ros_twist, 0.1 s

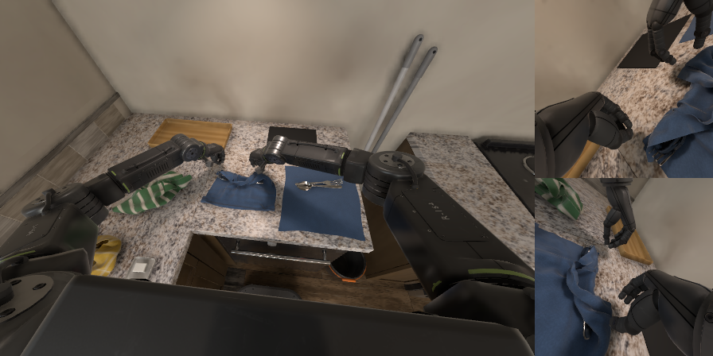R 577 93 974, 2 2 -100, 69 72 3, 30, tips 12 18 105, 18 61 105, 3 61 105, -10 61 102, -23 63 92. L 596 255 969, 5 -2 -100, -92 38 -5, 0, tips 13 -34 103, 18 -46 105, 3 -48 104, -11 -49 102, -24 -51 92. Base. Head 6 54. Camera 128 9 1541, 58 6 -81, 10 -100 0

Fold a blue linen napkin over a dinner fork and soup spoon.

right_twist: {linear: {x: 0.000, y: 0.000, z: 0.000}, angular: {x: 0.00, y: 0.00, z: 0.00}}
right_gripper: {position: 0.030}
right_thumb: {thumb_x: 0.000, thumb_y: 0.000, thumb_z: 0.000}
right_index: {index_x: 0.000, index_y: 0.000, index_z: 0.000}
right_middle: {middle_x: 0.000, middle_y: 0.000, middle_z: 0.000}
right_ring: {ring_x: 0.000, ring_y: 0.000, ring_z: 0.000}
right_little: {little_x: 0.000, little_y: 0.000, little_z: 0.000}
left_twist: {linear: {x: -0.001, y: -0.002, z: -0.008}, angular: {x: 0.00, y: 0.00, z: 0.00}}
left_gripper: {position: 0.002}
left_thumb: {thumb_x: -0.014, thumb_y: 0.045, thumb_z: 0.009}
left_index: {index_x: 0.012, index_y: -0.020, index_z: 0.002}
left_middle: {middle_x: -0.003, middle_y: -0.016, middle_z: -0.004}
left_ring: {ring_x: 0.000, ring_y: 0.000, ring_z: 0.000}
left_little: {little_x: 0.000, little_y: 0.000, little_z: 0.000}
cmd_vel: {linear: {x: 0.000, y: 0.000}, angular: {z: 0.00}}
head: {pan: 0.00, tilt: 0.00}
